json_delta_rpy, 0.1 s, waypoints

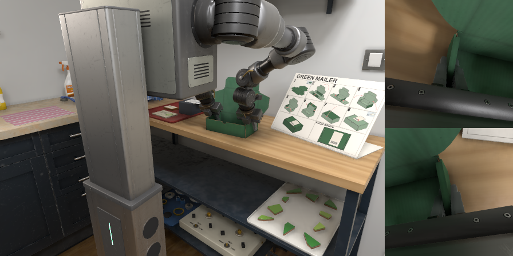R 586 -113 25, 54 -3 -84, -4 -100 0, 9. L 595 96 33, 58 -2 -81, -4 -100 -1, 9. Base. Camera -510 -540 429, 77 55 -33, 58 -82 -3

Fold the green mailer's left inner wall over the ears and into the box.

{"right": {"position": {"x": 0.7, "y": 0.8, "z": -8.7}, "rotation": {"roll": 0.9, "pitch": -2.2, "yaw": -0.1}, "grip": 0.00}, "left": {"position": {"x": 0.3, "y": -1.0, "z": -18.0}, "rotation": {"roll": -0.5, "pitch": 0.7, "yaw": -0.3}, "grip": 0.06}}
